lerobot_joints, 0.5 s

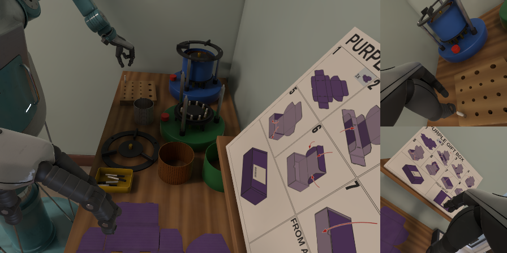R joints 104 77 -64 107 -105 74 -151, 523 -408 445, 29 0 -96, 96 0 29, 96, tips 15 -12 123, 21 106 124, 4 106 125. L joints 34 118 -72 132 24 -39 107, 293 527 135, 0 -1 -100, -77 -64 0, 8, tips 15 -30 125, 15 -63 125, 6 -43 74. Torso joints 309. Base. Camera 654 -555 710, -3 78 -63, 99 12 10
{"right_j1.pos": 104.5, "right_j2.pos": 77.2, "right_j3.pos": -64.1, "right_j4.pos": 106.6, "right_j5.pos": -105.0, "right_j6.pos": 73.7, "right_j7.pos": -150.7, "right_grip.pos": 100, "right_thumb_x.pos": 15.0, "right_thumb_y.pos": -12.0, "right_thumb_z.pos": 123.1, "right_index_x.pos": 21.2, "right_index_y.pos": 105.6, "right_index_z.pos": 124.3, "right_middle_x.pos": 4.1, "right_middle_y.pos": 106.3, "right_middle_z.pos": 125.3, "left_j1.pos": 34.5, "left_j2.pos": 117.8, "left_j3.pos": -72.3, "left_j4.pos": 132.2, "left_j5.pos": 24.4, "left_j6.pos": -38.9, "left_j7.pos": 107.5, "left_grip.pos": 8, "left_thumb_x.pos": 15.1, "left_thumb_y.pos": -30.4, "left_thumb_z.pos": 124.6, "left_index_x.pos": 15.2, "left_index_y.pos": -62.7, "left_index_z.pos": 125.5, "left_middle_x.pos": 6.4, "left_middle_y.pos": -43.4, "left_middle_z.pos": 73.8, "t1.pos": 309.2, "forward.pos": 0.0, "left.pos": 0.0, "turn_left.pos": 0.0}

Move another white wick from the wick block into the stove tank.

{"right_j1.pos": 104.5, "right_j2.pos": 77.2, "right_j3.pos": -64.1, "right_j4.pos": 106.6, "right_j5.pos": -105.1, "right_j6.pos": 73.7, "right_j7.pos": -150.7, "right_grip.pos": 100, "right_thumb_x.pos": 15.0, "right_thumb_y.pos": -12.0, "right_thumb_z.pos": 123.1, "right_index_x.pos": 21.2, "right_index_y.pos": 105.6, "right_index_z.pos": 124.3, "right_middle_x.pos": 4.0, "right_middle_y.pos": 106.3, "right_middle_z.pos": 125.3, "left_j1.pos": 35.3, "left_j2.pos": 118.4, "left_j3.pos": -76.3, "left_j4.pos": 131.3, "left_j5.pos": 20.7, "left_j6.pos": -37.1, "left_j7.pos": 109.0, "left_grip.pos": 8, "left_thumb_x.pos": 15.1, "left_thumb_y.pos": -30.6, "left_thumb_z.pos": 124.6, "left_index_x.pos": 14.7, "left_index_y.pos": -63.3, "left_index_z.pos": 125.3, "left_middle_x.pos": 6.3, "left_middle_y.pos": -43.5, "left_middle_z.pos": 74.0, "t1.pos": 309.2, "forward.pos": -0.1, "left.pos": 0.1, "turn_left.pos": 0.0}
